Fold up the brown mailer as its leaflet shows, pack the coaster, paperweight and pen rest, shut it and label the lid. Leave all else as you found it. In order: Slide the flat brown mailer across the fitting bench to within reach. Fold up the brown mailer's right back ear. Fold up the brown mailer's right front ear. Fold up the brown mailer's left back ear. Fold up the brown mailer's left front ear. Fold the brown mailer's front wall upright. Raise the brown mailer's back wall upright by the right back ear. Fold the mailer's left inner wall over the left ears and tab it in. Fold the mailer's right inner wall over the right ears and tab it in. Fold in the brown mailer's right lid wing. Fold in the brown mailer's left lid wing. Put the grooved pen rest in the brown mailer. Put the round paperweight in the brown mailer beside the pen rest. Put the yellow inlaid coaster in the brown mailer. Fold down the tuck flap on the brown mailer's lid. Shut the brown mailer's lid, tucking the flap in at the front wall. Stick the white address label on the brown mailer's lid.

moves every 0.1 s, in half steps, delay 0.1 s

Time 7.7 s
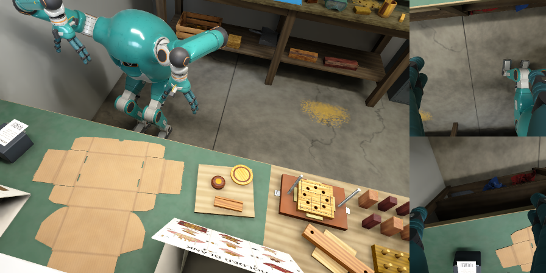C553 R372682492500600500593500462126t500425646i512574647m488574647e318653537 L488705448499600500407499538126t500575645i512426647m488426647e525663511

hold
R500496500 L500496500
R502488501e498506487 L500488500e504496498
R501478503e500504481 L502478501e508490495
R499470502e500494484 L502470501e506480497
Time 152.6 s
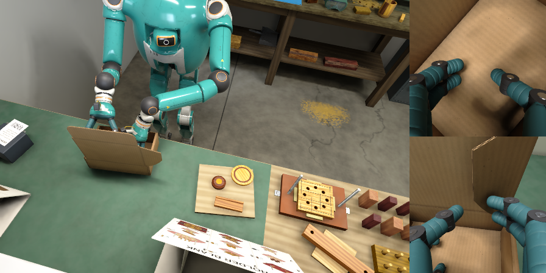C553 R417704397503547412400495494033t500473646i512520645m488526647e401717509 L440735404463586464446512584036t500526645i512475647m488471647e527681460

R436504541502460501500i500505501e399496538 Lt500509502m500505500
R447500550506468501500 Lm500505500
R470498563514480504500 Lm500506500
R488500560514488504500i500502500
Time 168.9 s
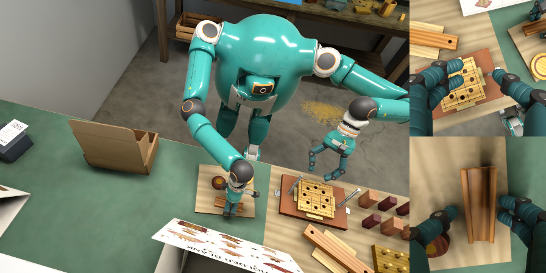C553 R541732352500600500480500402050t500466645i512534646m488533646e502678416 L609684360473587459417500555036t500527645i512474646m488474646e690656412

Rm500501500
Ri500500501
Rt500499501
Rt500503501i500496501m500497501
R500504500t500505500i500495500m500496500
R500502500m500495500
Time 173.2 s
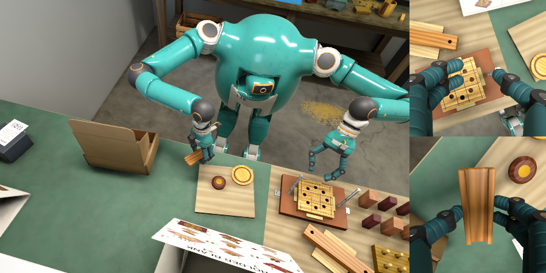C553 R508704389501600499568499427034t500475645i512526646m488525646e452658438 L609684360472587459417500555036t500527645i512474646m488474646e690656412

R433500579503432499500
R434502573503430499500
R429502565503446499500
R419502559502466501500
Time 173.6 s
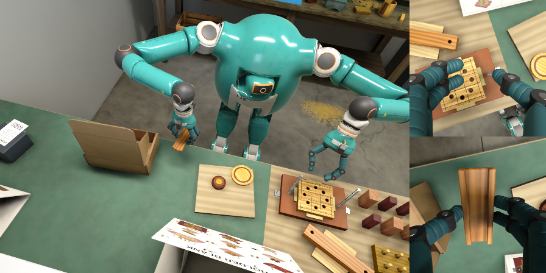C553 R493704406500600500595499469034t500475645i512526646m488525646e439654458 L609684360472587459417500555036t500527645i512474646m488474646e690656412

R407504547500484500500
R398506535
R392506518502500501500
R392508502
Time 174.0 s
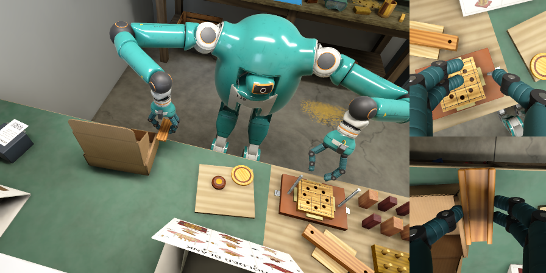C553 R472705417501600500599499485034t500475645i512526646m488525646e432644481 L609684360472587459417500555036t500527645i512474646m488474646e690656412

R398516477
R404520455
R410524440
R421530437
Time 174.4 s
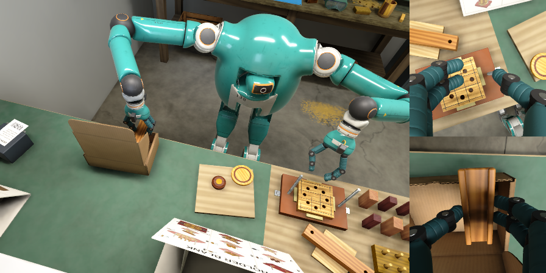C553 R449709413501600501599500484034t500475645i512526646m488525646e432643485 L609684360473587459417500555036t500527645i512474646m488474646e690656412

R449552456
R478572478
R493582491
R499578497
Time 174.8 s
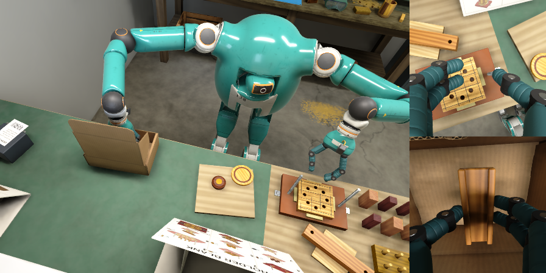C553 R437720403500600501599500485034t500475645i512526646m488525646e433653477 L609684360473587459417500555036t500527645i512474646m488474646e690656412

R501558498
R501536498
R502522501
R502516501
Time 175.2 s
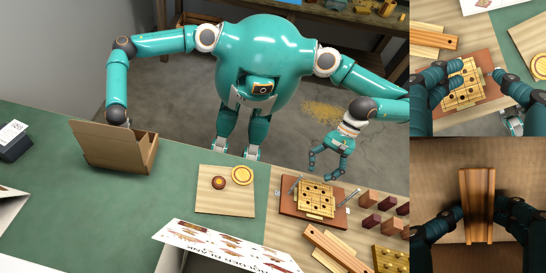C553 R437733403500600501599500485034t500475645i512526646m488525646e433659476 L609684360473587459417500555036t500527645i512474646m488474646e690656412

hold
hold
hold
R499506502500500500500
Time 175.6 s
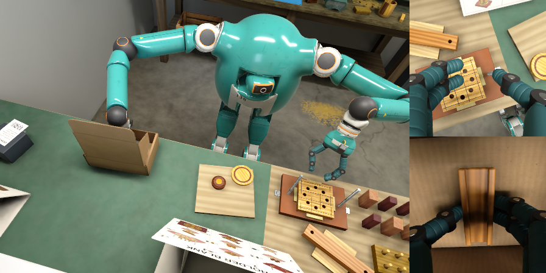C553 R437734403500600500599500485034t500475645i512526646m488525646e433660476 L609684360473587459417500555036t500527645i512474646m488474646e690656412

hold
hold
R500500500500500500500
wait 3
Rt500512497i500491498m500490497
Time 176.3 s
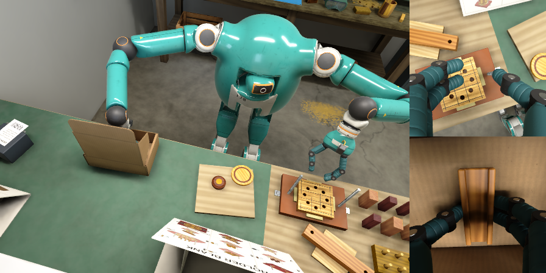C553 R437734402500600499599499485034t500475645i512526646m488525646e433660476 L609684360473587459417500555036t500527645i512474646m488474646e690656412

Rt500505499i500496499m500496499
Rt500499500i500501500m500501500
Rt500498500i500502500m500502500
Rt500497500i500503500m500503500
Rt500496500i500504500m500504500
Rt500489500i500510500m500512500
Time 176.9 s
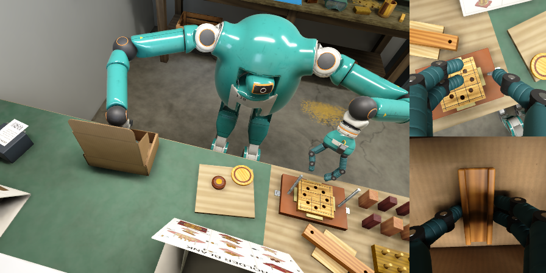C553 R437734403500600499599500485038t500472645i512528646m488527646e433660476 L609684360473587459417500555036t500527645i512474646m488474646e690656412

Rt500486500i500513500m500517500
Rt500489500m500517500
Rm500514500
hold
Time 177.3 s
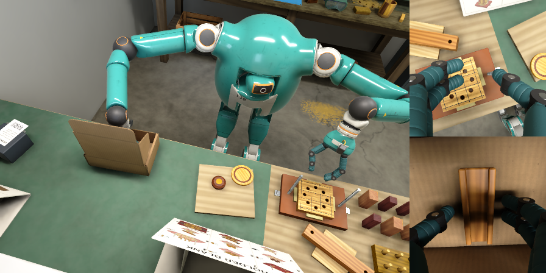C553 R437734402500600499599500485063t500460645i512539646m488541646e433660476 L609684360473587459417500555036t500527645i512474646m488474646e690656412

Ri500501501
Rm500501500
Rm500495500
Rm500493500
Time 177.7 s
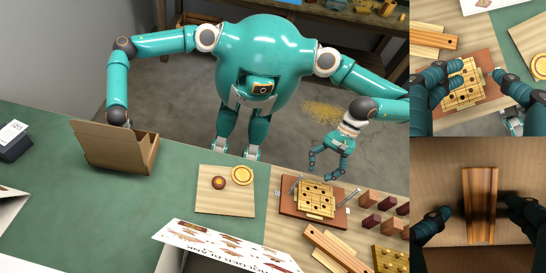C553 R437734402500600499599499485070t500458645i512541647m488549646e433660476 L609684360473587459417500555036t500527645i512474646m488474646e690656412

R500498500
R500494500502500501500
R500486500
R500476500
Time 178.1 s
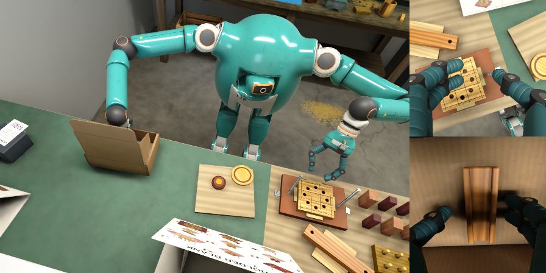C553 R437733403500600500599500485067t500458645i512542647m488542646e433659476 L609684360473587459417500555036t500527645i512474646m488474646e690656412

R500446500
R502412501
R517406515
R536422530
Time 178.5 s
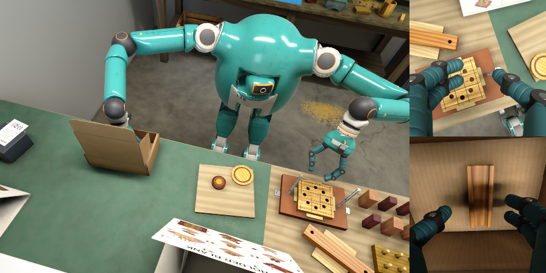C553 R437722403500600500599500485067t500458645i512542647m488542646e433654477 L609684360473587459417500555036t500527645i512474646m488474646e690656412

R558446548
R574466560
R589478555
R598484539
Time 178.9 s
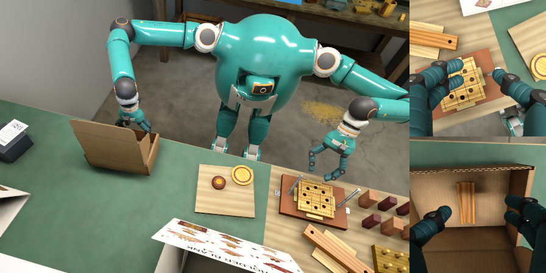C553 R449708412500600500599500485067t500458645i512542647m488542646e432644485 L609684360473587459417500555036t500527645i512474646m488474646e690656412

R604488517
R605492495e502530445
R605496476
R602496465501498498500
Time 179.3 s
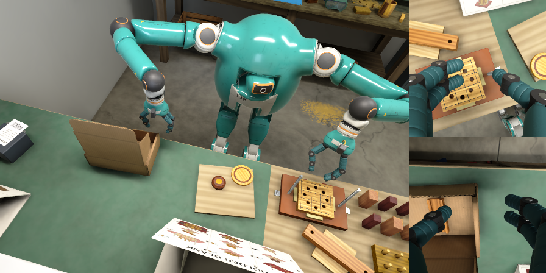C553 R472705417500600500599500485067t500458645i512542647m488542646e432645481 L609684360473587459417500555036t500527645i512474646m488474646e690656412

R593498453501472498500
R584500445500442500500
R578502435500428500500
R576504426500424500500
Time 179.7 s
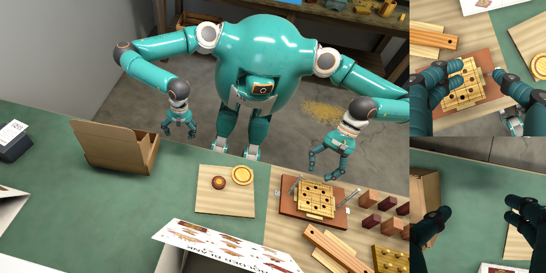C553 R493705408500600500600500507067t500458645i512542647m488542646e439657458 L609684360473587459417500555036t500527645i512474646m488474646e690656412

R577504425501426498500
R577502425499428497500
R575502424498428499500e571500423
R577502425498428499500e575494428
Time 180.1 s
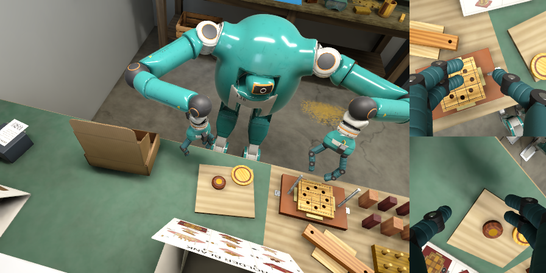C553 R510705391500600501581499559067t500458645i512542647m488542646e453662437 L609684360473587459417500555036t500527645i512474646m488474646e690656412

R566502435498438499500
R550504451498452499500
R526500471498472499500
R508500491
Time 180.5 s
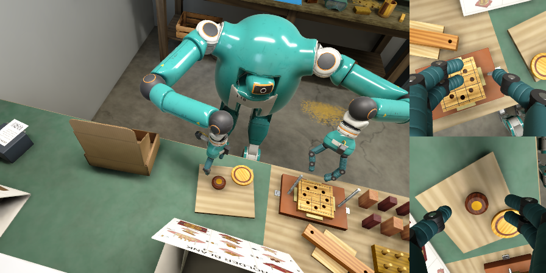C553 R525706377500600501545499589067t500458645i512542647m488542646e468661424 L609684360473587459417500555036t500527645i512474646m488474646e690656412

hold
hold
R500500500
hold
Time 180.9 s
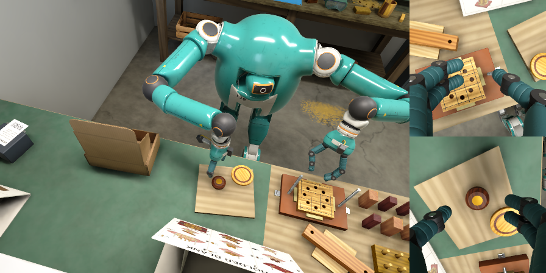C553 R526706376500600500541500591067t500458645i512542647m488542646e469660424 L609684360473587459417500555036t500527645i512474646m488474646e690656412

hold
R502498501
hold
R500498500
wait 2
R508526495
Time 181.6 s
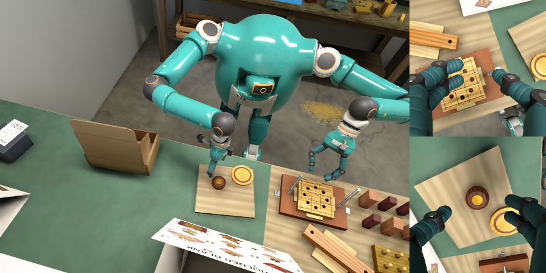C553 R526706376501600500542500591067t500458645i512542647m488542646e469660424 L609684360473587459417500555036t500527645i512474646m488474646e690656412

R516554489
R522576487
R523580485
R515574490
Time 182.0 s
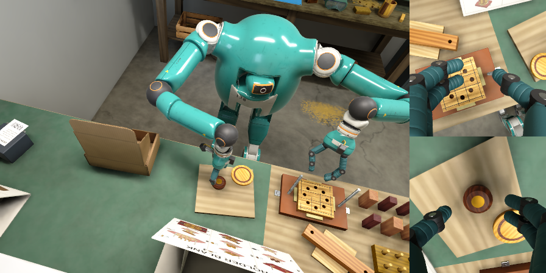C553 R529718374501600501542499591067t500458645i512542647m488542646e472666423 L609684360473587459417500555036t500527645i512474646m488474646e690656412

R506558494
R501542498
R500528500
R500520500
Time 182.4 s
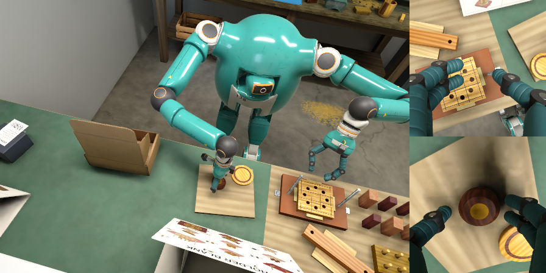C553 R531730373501600500542499591067t500458645i512542647m488542646e475672423 L609684360473587459417500555036t500527645i512474646m488474646e690656412

R500514500
hold
R502506501i500499500
hold
R500506500
Rt500504500i500496500m500496500
R500504500t500505500i500495500m500495500
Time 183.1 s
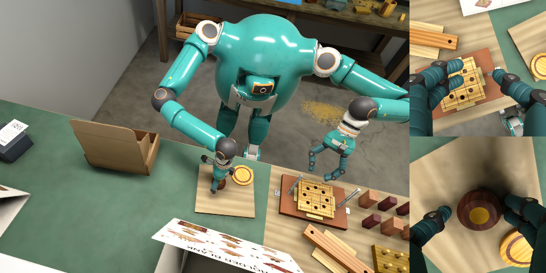C553 R531732373501600501541499591067t500458645i512541646m488542646e475674423 L609684360473587459417500555036t500527645i512474646m488474646e690656412

R500502500
Rt500505500i500495500m500495500
Rt500505500i500495500m500495500
Rt500505500i500495500m500495500
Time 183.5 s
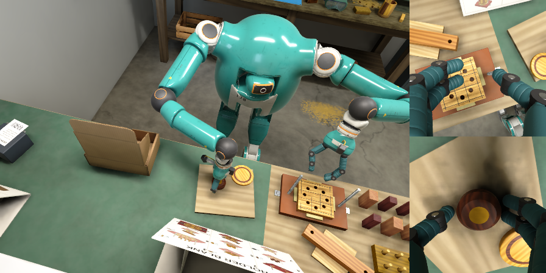C553 R531732373501600500541499591059t500462645i512538646m488537646e475674423 L609684360473587459417500555036t500527645i512474646m488474646e690656412

Rt500505500i500495500m500495500
Rt500505500i500495500m500495500
Rt500501500i500495500m500500501
Rt500499500i500495500
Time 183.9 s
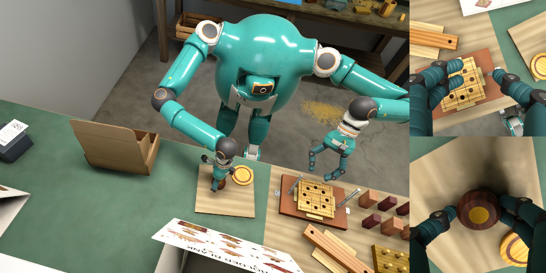C553 R531731373501600500541500591051t500465645i512534646m488534646e475674423 L609684360473587459417500555036t500527645i512474646m488474646e690656412

R500502500t500501500i500500501
Rt500507499i500497500m500496500
Rt500514498i500493499m500491499
Rt500517496i500489498m500487498
Rm500487497
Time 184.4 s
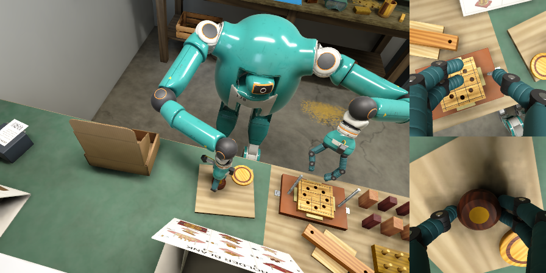C553 R531731373501600500541499591049t500467645i512533647m488534647e475674423 L609684360473587459417500555036t500527645i512474646m488474646e690656412

Rt500516496i500487497m500485497
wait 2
R500494500
R500488500
R500482500
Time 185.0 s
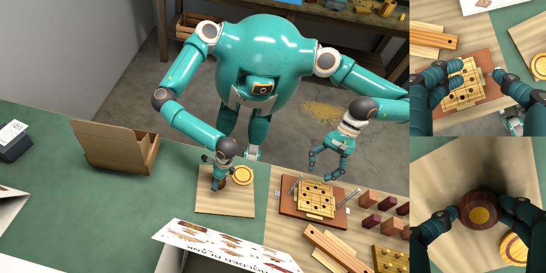C553 R531731373501600500542499591048t500468645i512532646m488534647e475673423 L609684360473587459417500555036t500527645i512474646m488474646e690656412

R500472500
R500438500
R496406502
R484398516
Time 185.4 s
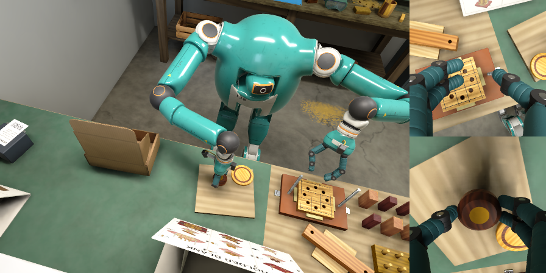C553 R531720373501600500541500591048t500468645i512532646m488534647e474670422 L609684360473587459417500555036t500527645i512474646m488474646e690656412

R466412534e459442515
R445442554500496500500e435446536
R429472570502494501500e421470556
R420494576502494501500e420490569
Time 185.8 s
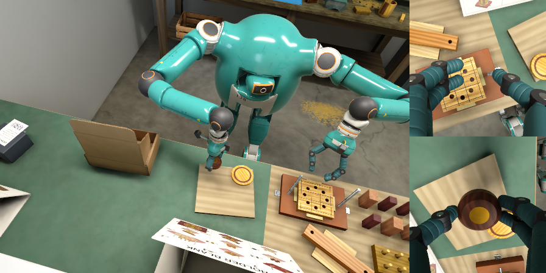C553 R522704382500600499540500592048t500468645i512532646m488534647e465658426 L609684360473587459417500555036t500527645i512474646m488474646e690656412

R420500576502494501500e422492577
R420500576500494500500
R420502576502494501500
R420500573502494501500
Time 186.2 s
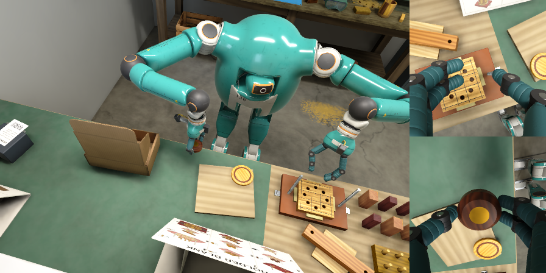C553 R504704398500600499536501593048t500468645i512532646m488534647e447655443 L609684360472587459417500555036t500527645i512474646m488474646e690656412

R418502572502494501500
R411502564
R406502554500498500500
R400504539
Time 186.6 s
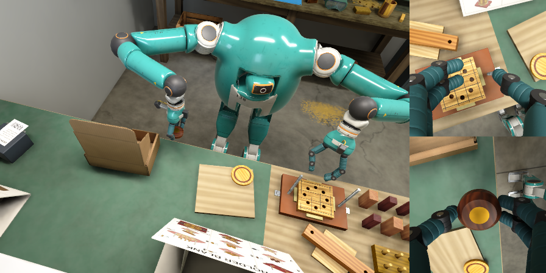C553 R484704413499600499533501595048t500468645i512532646m488534647e435649466 L609684360472587459417500555036t500527645i512474646m488474646e690656412

R397506525
R397510497502500501500
R404516469
R425526437
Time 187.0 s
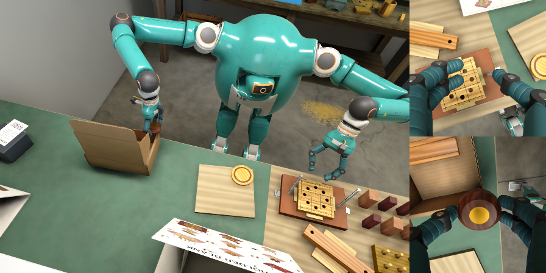C553 R462706416499600500532501595048t500468645i512532646m488534647e432641484 L609684360473587459417500555036t500527645i512474646m488474646e690656412

R446536422
R470556441
R488572470
R497582489
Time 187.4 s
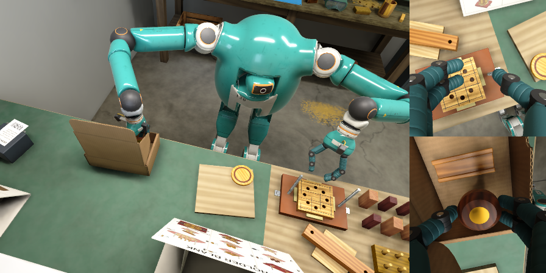C553 R451717402500600500532500595048t500468645i512532646m488534647e433650476 L609684360473587459417500555036t500527645i512474646m488474646e690656412

R501578498
R502558501
R501536498
R501522498
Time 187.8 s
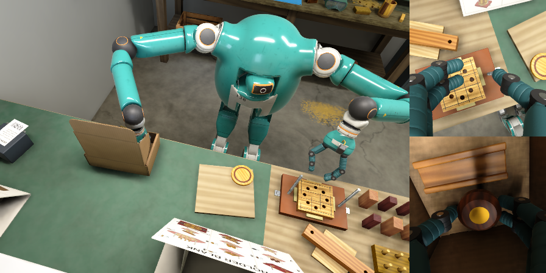C553 R451731402499600500532500595048t500468645i512532646m488534647e434658474 L609684360473587459417500555036t500527645i512474646m488474646e690656412

R500514500
hold
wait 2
R500500500t500508499i500494499m500493499
Rt500501500i500499500m500499500
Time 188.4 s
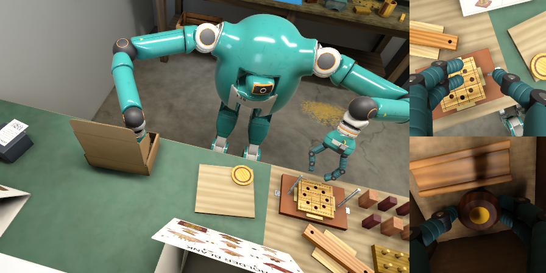C553 R451734402499600500532501595048t500468645i512532646m488534647e434659473 L609684360473587459417500555036t500527645i512474646m488474646e690656412

Rt500499500i500502500m500502500
Rt500498500i500503500m500503500
Rt500497500i500504500m500504500
Rt500492500i500508500m500508500
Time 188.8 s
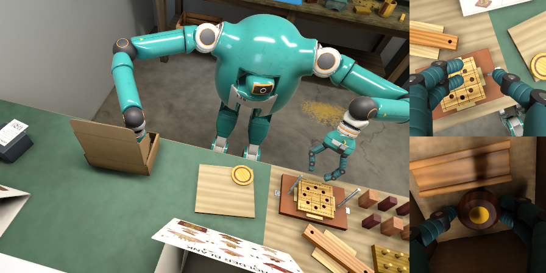C553 R451734402499600500532501595052t500465646i512534647m488535647e434659473 L609684360473587459417500555036t500527645i512474646m488474646e690656412

Rt500484500i500515500m500516500
Rt500477500i500522500m500522500
Rm500521500
Rm500517499
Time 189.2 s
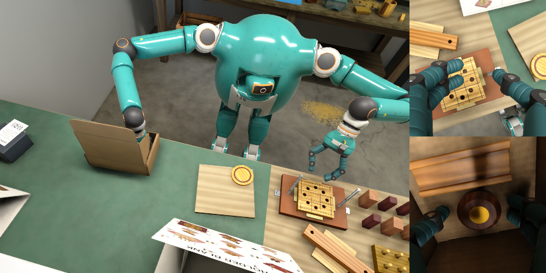C553 R451734402499600500532501595081t500451646i512548647m488549647e434659473 L609684360473587459417500555036t500527645i512474646m488474646e690656412

Rm500504499
Rm500498500
hold
hold
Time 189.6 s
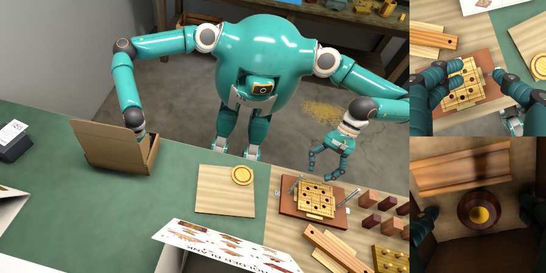C553 R451734402499600500532501595102t500440646i512558647m488562646e434659473 L609684360473587459417500555036t500527645i512474646m488474646e690656412

hold
Rm500499500
R500496500
R500490500
R500484500
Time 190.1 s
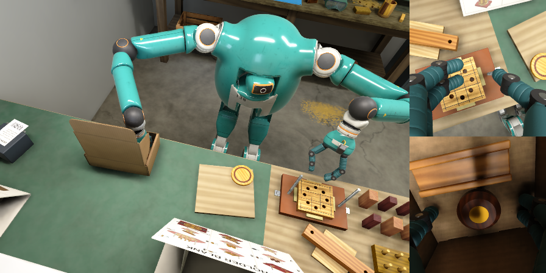C553 R451733402499600500532500595102t500440646i512559647m488559647e434659473 L609684360473587459417500555036t500527645i512474646m488474646e690656412

R500480500
R503454499
R505416499
R512402514501502498500
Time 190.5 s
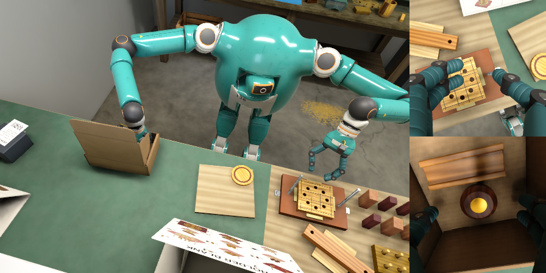C553 R451725402499600500532501595102t500440646i512559647m488559647e433657474 L609684360473587459417500555036t500527645i512474646m488474646e690656412

R524414542
R542436562500500500500
R562456572
R584474554e500470519
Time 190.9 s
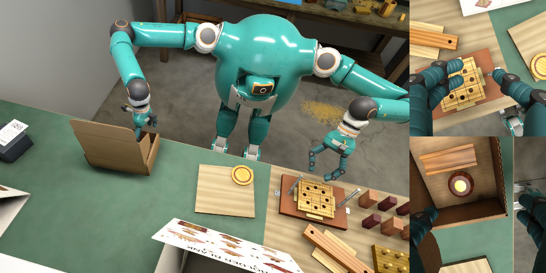C553 R459708412499600499533501594102t500440646i512559647m488559647e432646481 L609684360473587459417500555036t500527645i512474646m488474646e690656412

R603486519
R613492490
R614498476
R611498470500518500500
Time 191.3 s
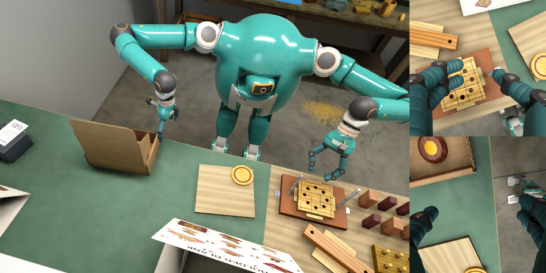C553 R481704415499600499533501594102t500440646i512559647m488559647e433646476 L609684360473587459417500555036t500527645i512474646m488474646e690656412

R606500465500550500500
R606502462498566499500
R608504459498566499500e560524394
R608504459498564499500
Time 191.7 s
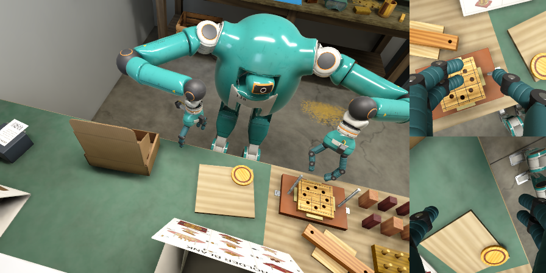C553 R506704408499600499564501577102t500440646i512559647m488559647e442656452 L609684360473587459417500555036t500527645i512474646m488474646e690656412

R608502459498564499500e578506407
R609500457498562499500e582488416
R609502457499562497500e588490422
R608504459499562497500
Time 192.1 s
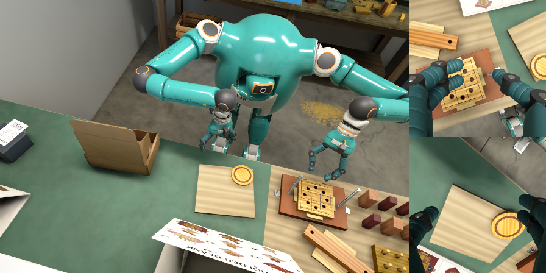C553 R530705399499600500592501539102t500440646i512559647m488559647e460657430 L609684360473587459417500555036t500527645i512474646m488474646e690656412

R608502459498562499500
R598500463498554499500
R577502471498544499500
R548502482498528499500
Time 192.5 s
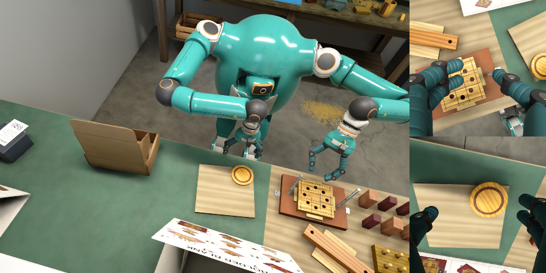C553 R552706390499600500600501497102t500440646i512559647m488559647e481657417 L609684360473587459417500555036t500527645i512474646m488474646e690656412

R520500493498512499500
hold
R498500499
hold
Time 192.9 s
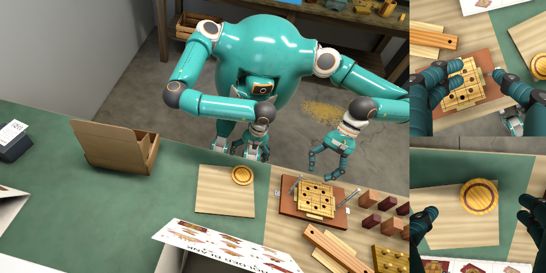C553 R557706389499600500599501487102t500440646i512559647m488559647e487658414 L609684360473587459417500555036t500527645i512474646m488474646e690656412

R499514495
R498538487
R495562481
R494578475
